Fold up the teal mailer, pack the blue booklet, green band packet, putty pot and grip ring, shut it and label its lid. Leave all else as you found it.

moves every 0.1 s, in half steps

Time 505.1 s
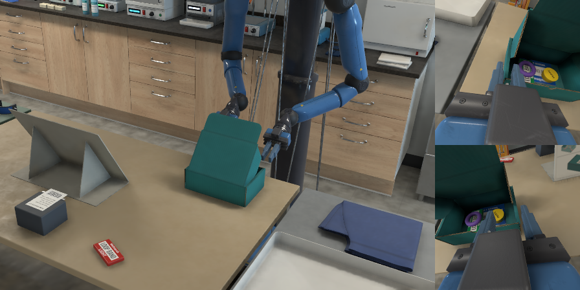C527 R504716691455535418412502548052e521671814 L554722661458539418410497544018e647670736

R523458502510500495500 L526500480519502490500
R523460502510500495500 L527500478519502490500
R525458502511498493500 L521498478520504492500
R525454502513498494500 L511498474521506495500
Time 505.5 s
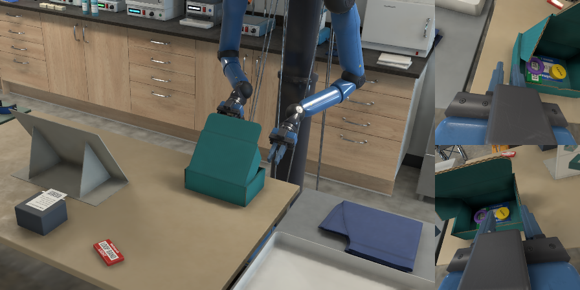C527 R509707692458544421412502548052e517670816 L558722656459553426411496546018e645669745

R525454502512500496500 L508498471520508497500
R525454500510500495500 L505500468518510496500
R525456500511500493500 L499502468518514496500
R525456500513500494500 L489502466519516500500
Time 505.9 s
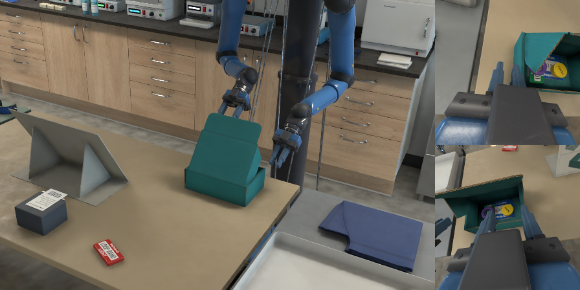C527 R514698692460551424412502548052e515671813 L559722650456563436415492551018e635671748

R525454500513498494500 L484502467520518503500
R525454500513498494500 L485500465520518503500
R533446497517500493500 L480500455524524504500
R543434488520500490500 L474502442532532505500
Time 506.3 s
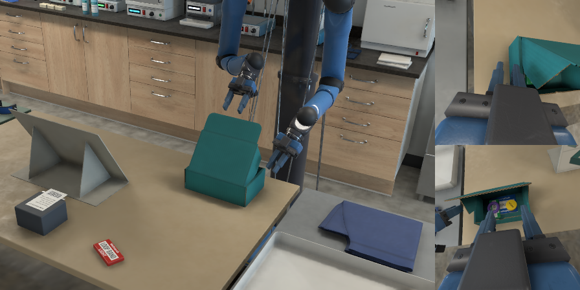C527 R521686692464563431412500547052e516673806 L555722640444571458426478563018e623675740

R541448462524500487500 L466502433534536506500
R536470434526500488500 L461504431534538506500
R530488411526500488500 L453508436532540505500
R528498404526498488500 L444508442530540506500
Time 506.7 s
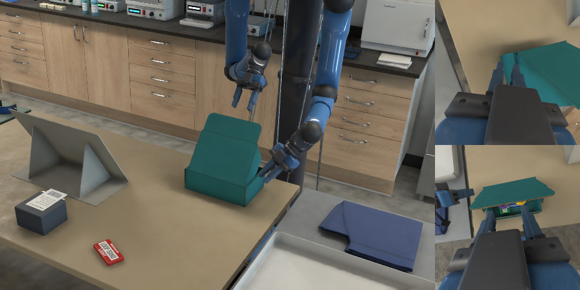C527 R529680677470578444412500547052e525676779 L545724626433574495448458574018e610675709

R516500436515498493500 L442508454524536504500
R505498479505500498500 L448506467520530503500
L451508476516526503500
L445512493513522505500
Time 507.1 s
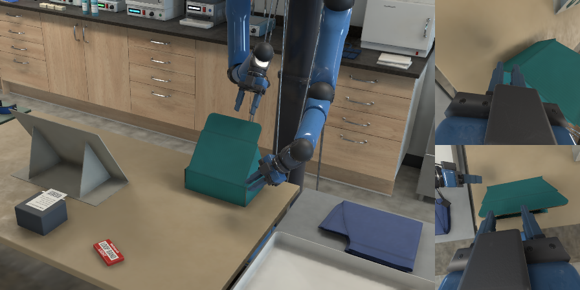C527 R530680671472581448411499546052e529675767 L533726618432571521467446577018e600664681

L436522513512518502500
L432532535506510500500
L434536549
L458526540
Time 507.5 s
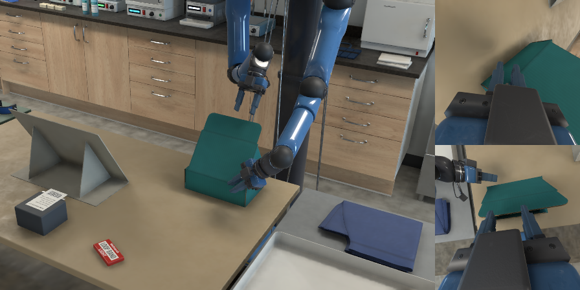C527 R530680671472581448411499546052e528675767 L519732626434569529473442577018e591657673

L486508516
L501500504500500500500
hold
R501500498
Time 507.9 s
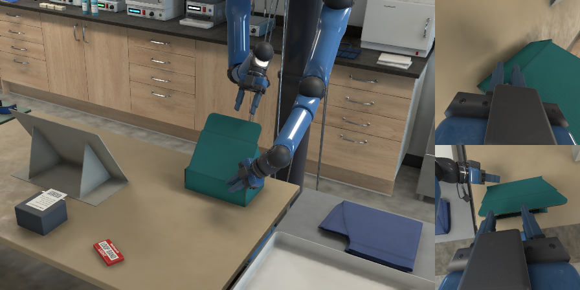C527 R531680672472581448411500546052e528675767 L518733627434569528473442577018e590658674

hold
R499502497 L501500498
L499500497
R500500500
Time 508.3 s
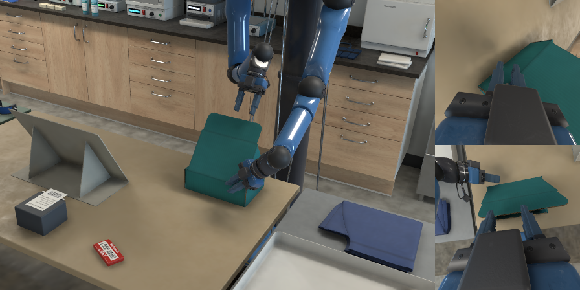C527 R530680671472581448411500546052e528675767 L518733626434569528472442577018e590657674

hold
hold
R500508500 L492512510500500500482
R500516500 L483524519
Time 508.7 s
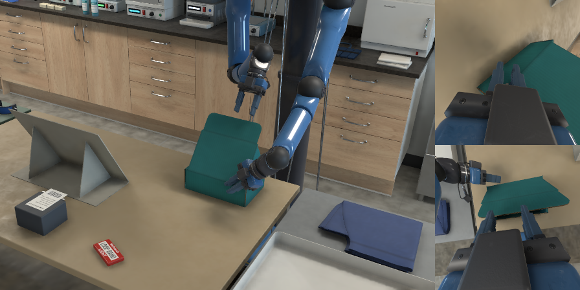C527 R530682671472581448411499546052e528675767 L517735628434569528473442577018e589657674

R498520499 L484522520
R497520501 L492514516
R499520502 L496506511
R504518501
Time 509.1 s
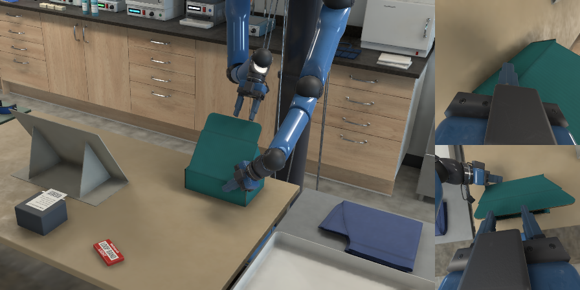C527 R530686671472581448411500546052e528676770 L515737630434569528472442577000e588657674

R503518503
R504518506
R505524510
R505532510
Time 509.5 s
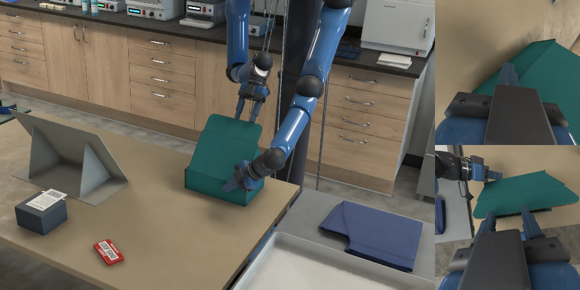C527 R532690673473581448411500546052e527676773 L515737631433569528472442577000e587657674

R505538510
R503544510 L502504501
R501550504
R498556499
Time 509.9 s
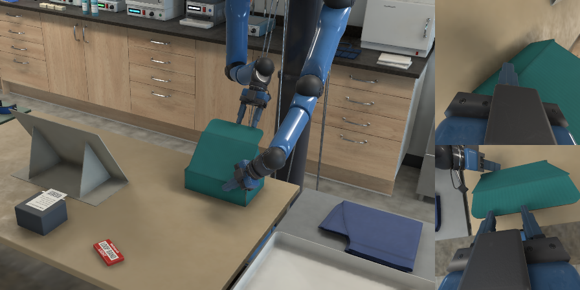C527 R533697677473581448411500546052e526676778 L515736630433569527472443577000e587656674

R498560495
R496558492
R495556490
R494558487
